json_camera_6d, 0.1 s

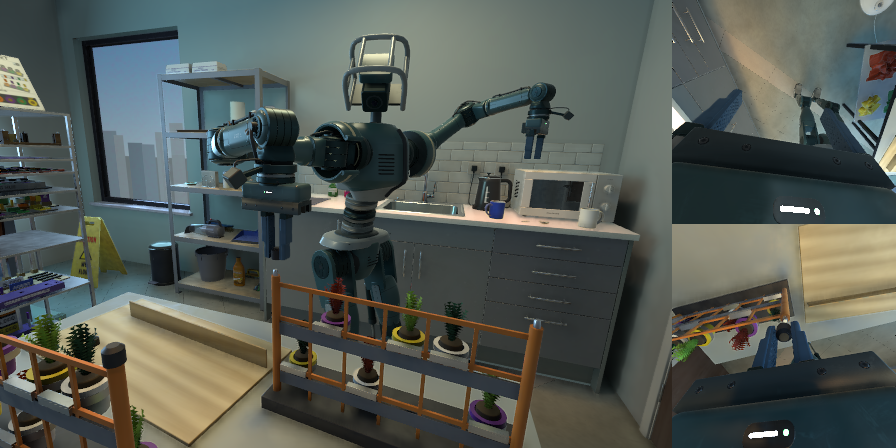R -104 48 581, -3 98 22, -92 -11 38, 20. L 695 -241 1163, -3 98 22, -70 14 -70, 110. Base. Camera 482, 3 -98 -22
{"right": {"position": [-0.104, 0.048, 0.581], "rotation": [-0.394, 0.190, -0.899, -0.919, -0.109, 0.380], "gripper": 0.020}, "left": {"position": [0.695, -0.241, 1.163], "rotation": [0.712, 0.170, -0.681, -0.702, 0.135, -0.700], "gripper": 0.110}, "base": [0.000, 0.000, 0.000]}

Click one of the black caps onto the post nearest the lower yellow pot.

{"right": {"position": [-0.105, 0.054, 0.583], "rotation": [-0.394, 0.190, -0.899, -0.919, -0.109, 0.379], "gripper": 0.000}, "left": {"position": [0.695, -0.241, 1.163], "rotation": [0.712, 0.170, -0.681, -0.702, 0.136, -0.699], "gripper": 0.110}, "base": [0.000, 0.000, 0.000]}
